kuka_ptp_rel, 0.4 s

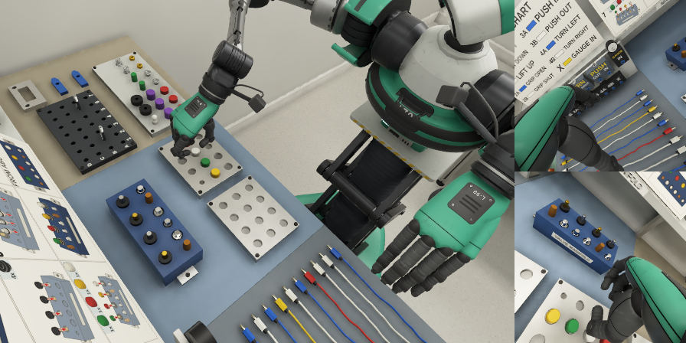R joints 95 72 -87 118 61 -66 52, 522 -257 96, 0 0 -100, 100 0 0, 15, tips 17 26 106, 17 67 107, 6 43 74, -10 40 66, -21 39 59. L joints 104 55 -61 116 76 -100 55, 475 181 296, 0 0 -100, -100 0 0, 96, tips 15 12 123, 21 -106 124, 4 -106 125, -13 -107 122, -28 -104 102. Torso joints 234. Base. Camera 814 157 727, -47 -37 -80, -74 66 13

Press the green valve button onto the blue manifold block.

R: PTP_REL {A1 -4.32, A2 4.33, A3 -1.85, A4 5.25, A5 -5.47, A6 3.46, A7 3.52}
R: GRIP(16.3)
R: SET_ring({ring_x 0.0, ring_y 0.0, ring_z 0.9})
